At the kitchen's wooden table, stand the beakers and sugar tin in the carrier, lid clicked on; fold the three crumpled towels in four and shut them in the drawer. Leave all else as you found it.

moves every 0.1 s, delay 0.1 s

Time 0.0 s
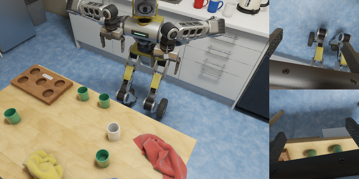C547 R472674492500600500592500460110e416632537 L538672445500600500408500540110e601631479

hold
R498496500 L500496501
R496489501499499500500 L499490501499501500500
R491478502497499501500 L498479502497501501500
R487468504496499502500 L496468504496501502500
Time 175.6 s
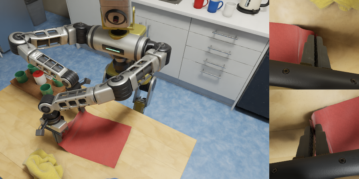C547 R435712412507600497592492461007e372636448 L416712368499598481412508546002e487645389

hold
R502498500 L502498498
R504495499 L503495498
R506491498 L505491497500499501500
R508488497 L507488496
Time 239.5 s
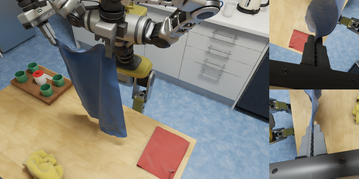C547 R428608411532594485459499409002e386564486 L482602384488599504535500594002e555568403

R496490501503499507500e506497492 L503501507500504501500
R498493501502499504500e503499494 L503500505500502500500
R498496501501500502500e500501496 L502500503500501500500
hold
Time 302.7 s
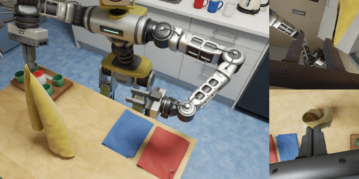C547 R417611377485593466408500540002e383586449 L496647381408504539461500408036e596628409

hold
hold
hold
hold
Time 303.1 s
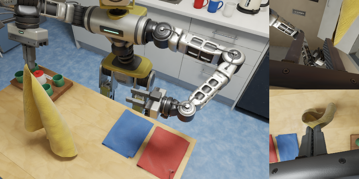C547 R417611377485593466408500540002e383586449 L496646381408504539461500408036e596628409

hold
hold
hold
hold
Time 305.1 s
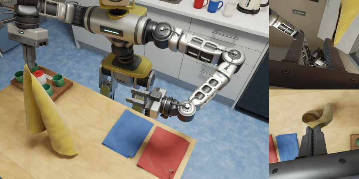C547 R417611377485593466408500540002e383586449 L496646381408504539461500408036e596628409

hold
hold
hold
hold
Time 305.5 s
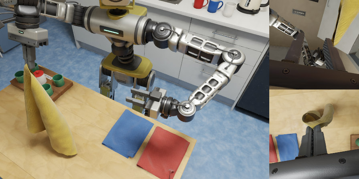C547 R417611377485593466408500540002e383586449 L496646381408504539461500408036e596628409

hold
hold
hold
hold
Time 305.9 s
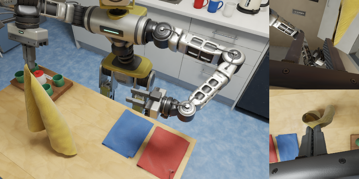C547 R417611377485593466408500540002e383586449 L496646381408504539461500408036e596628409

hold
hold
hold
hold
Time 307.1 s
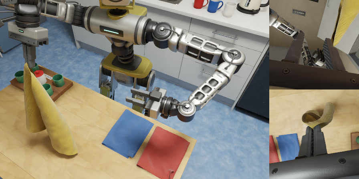C547 R417610378484593468411500545002e385585448 L496646381408504539461500408036e596628409

R504491503502511498500e510489500
R504489504502513498500e514483502
R505488505502515498500e516482503
R505487505503517497500e518482503
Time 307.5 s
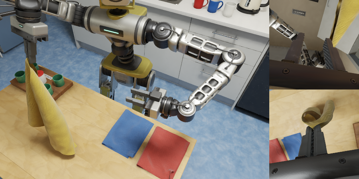C547 R419606379482595473419501559002e388581448 L496647381408504539461500408036e596628409

R505487505503517497500e519482503
R506487505503517497500e519483503
R506486505503517497500e520485502
R506486505503517497500e521487502
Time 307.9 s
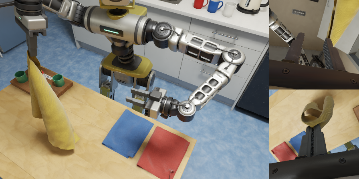C547 R422599382481597484440502580002e399571449 L496646381408504539461500408036e596628409

R506486505502517497500e521488502
R506486505502517497500e521490501
R507487505503517497500e520493498
R507489505502518497500e518494498
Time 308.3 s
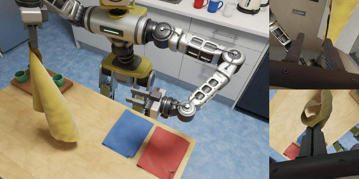C547 R424593384482598492462501593002e408567449 L496646381408504539461500408036e596628409

R508491505501518497500e516494501
R508492506500517496500e512495501
R508493506500517496500
R509495506500517497500
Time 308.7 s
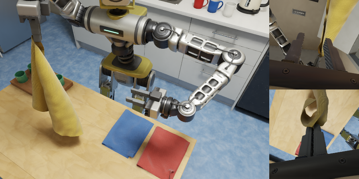C547 R427590386486599496485501599002e412565450 L496646381408504539461500408036e596628409

R510495506499517497500
R510495506499517496500
R509496506499517496500
R509496505499518496500
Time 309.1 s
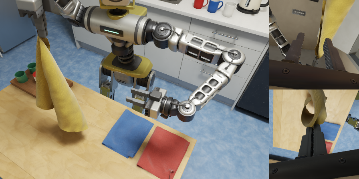C547 R432588388490600498511503599002e414564450 L496646381408504539461500408036e596628409

R509495505499518496500
R509495506499517497500
R509495506500517497500
R510496505500517496500
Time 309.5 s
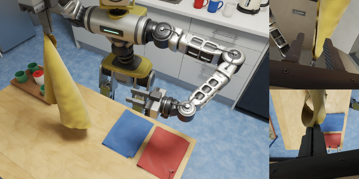C547 R436586391496600499540503591002e416563452 L496646381408504539461500408036e596628409

R510496505499517496500
R509495505499517497500
R508495505499516497500
R507496504499514497500
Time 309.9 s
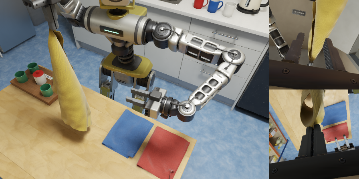C547 R440584393500600498560502580002e417562454 L496646381408504539461500408036e596628409

R506497503499512497500
R505498503500509498500
R504498502500507498500
R503498501500505499500
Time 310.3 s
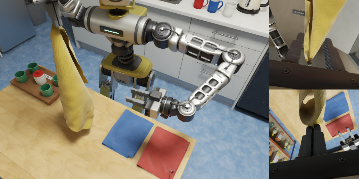C547 R443583394504600497573500568002e417560456 L496646381408504539461500408036e596628409

R502499501500503500500
hold
hold
hold
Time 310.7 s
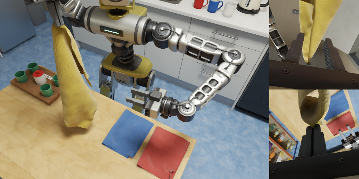C547 R443582395503600497575500566002e417560456 L496646381408504539461500408036e596628409

hold
hold
hold
hold
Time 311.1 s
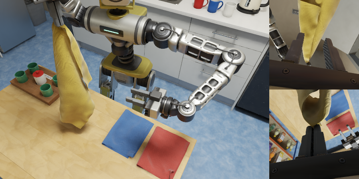C547 R443582394503600497575500567002e417560456 L496646381408504539461500408036e596628409

hold
hold
hold
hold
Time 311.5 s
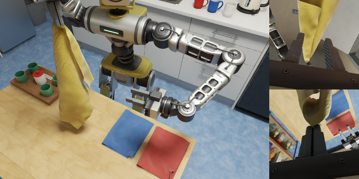C547 R443582394503600497575500567002e417560456 L496646381408504539461500408036e596628409

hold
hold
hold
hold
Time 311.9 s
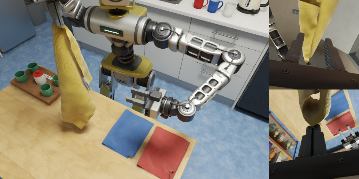C547 R443582394503600497575500567002e417560456 L496646381408504539461500408036e596628409

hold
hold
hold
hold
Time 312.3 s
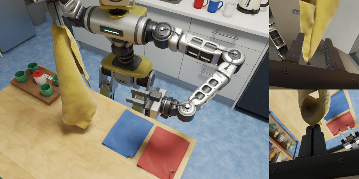C547 R443582394503600497575500567002e417560456 L496646381408504539461500408036e596628409

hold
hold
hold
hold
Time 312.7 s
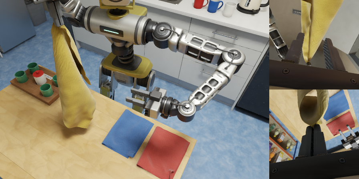C547 R443582394503600497575500567002e417560456 L496646381408504539461500408036e596628409

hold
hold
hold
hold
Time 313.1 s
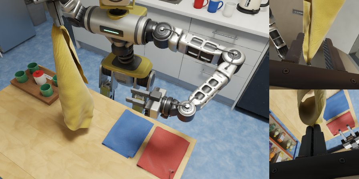C547 R443582394503600497575500567002e417560456 L496646381408504539461500408036e596628409

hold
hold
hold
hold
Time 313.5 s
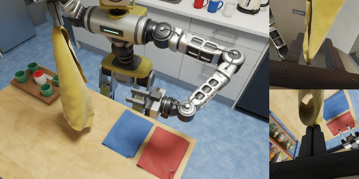C547 R443582394503600497575500567002e417560456 L496646381408504539461500408036e596628409

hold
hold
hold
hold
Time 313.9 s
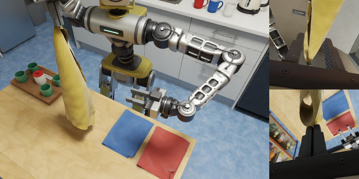C547 R443582394503600497575500567002e417560456 L496646381408504539461500408036e596628409

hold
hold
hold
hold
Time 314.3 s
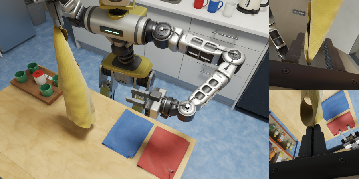C547 R443582394503600497575500567002e417560456 L496646381408504539461500408036e596628409

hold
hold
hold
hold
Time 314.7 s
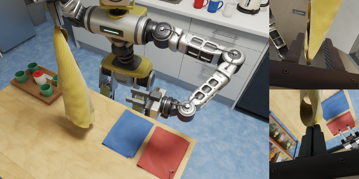C547 R443582394503600497575500567002e417560456 L496646381408504539461500408036e596628409

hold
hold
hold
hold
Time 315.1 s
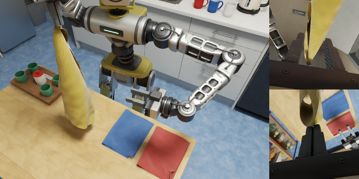C547 R443582394503600497575500567002e417560456 L496646381408504539461500408036e596628409

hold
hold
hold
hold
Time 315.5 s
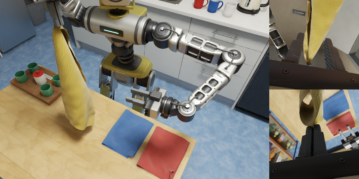C547 R443582394503600497575500567002e417560456 L496646381408504539461500408036e596628409

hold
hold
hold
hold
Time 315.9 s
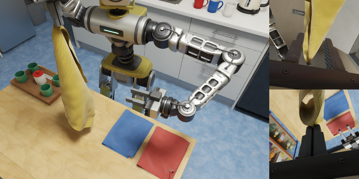C547 R443582394503600497575500567002e417560456 L496646381408504539461500408036e596628409

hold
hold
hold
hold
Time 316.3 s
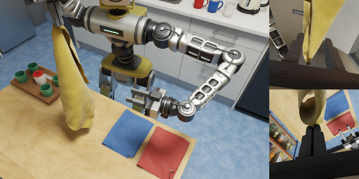C547 R443582394503600497575500567002e417560456 L496646381408504539461500408036e596628409

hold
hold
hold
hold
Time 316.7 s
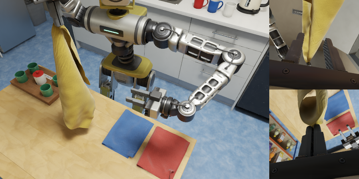C547 R443582394503600497575500567002e417560456 L496646381408504539461500408036e596628409

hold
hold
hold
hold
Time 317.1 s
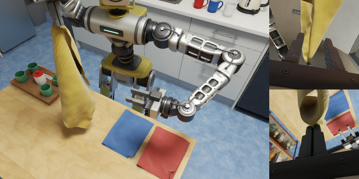C547 R443582394503600497575500567002e417560456 L496646381408504539461500408036e596628409

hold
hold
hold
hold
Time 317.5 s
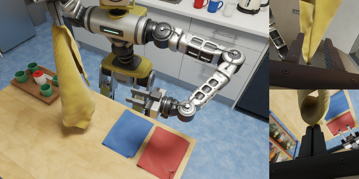C547 R443582394503600497575500567002e417560456 L496646381408504539461500408036e596628409

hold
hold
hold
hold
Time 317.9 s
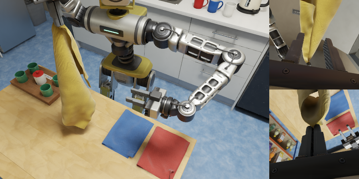C547 R443582394503600497575500567002e417560456 L496646381408504539461500408036e596628409

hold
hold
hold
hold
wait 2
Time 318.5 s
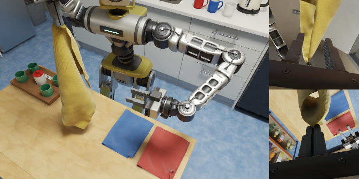C547 R443582394503600497575500567002e417560456 L496646381408504539461500408036e596628409

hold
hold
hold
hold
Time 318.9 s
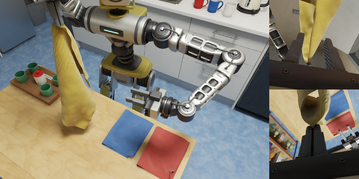C547 R443582394503600497575500567002e417560456 L496646381408504539461500408036e596628409

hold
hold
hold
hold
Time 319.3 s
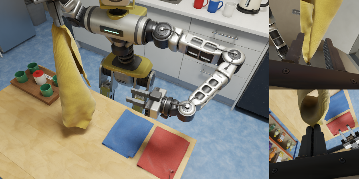C547 R443582394503600497575500567002e417560456 L496646381408504539461500408036e596628409

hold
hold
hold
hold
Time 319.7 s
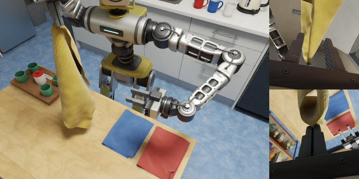C547 R443582394503600497575500567002e417560456 L496646381408504539461500408036e596628409

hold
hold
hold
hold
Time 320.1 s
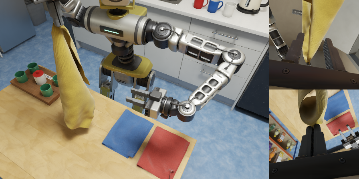C547 R443582394503600497575500567002e417560456 L496646381408504539461500408036e596628409

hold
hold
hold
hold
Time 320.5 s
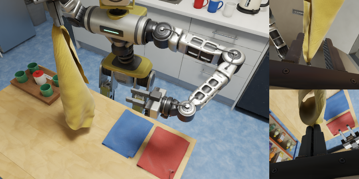C547 R443582394503600497575500567002e417560456 L496646381408504539461500408036e596628409

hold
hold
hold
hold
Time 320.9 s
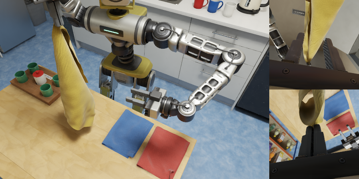C547 R443582394503600497575500567002e417560456 L496646381408504539461500408036e596628409

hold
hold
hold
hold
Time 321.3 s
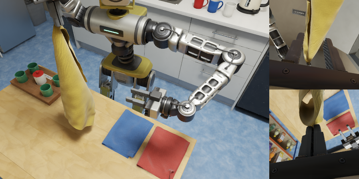C547 R443582394503600497575500567002e417560456 L496646381408504539461500408036e596628409

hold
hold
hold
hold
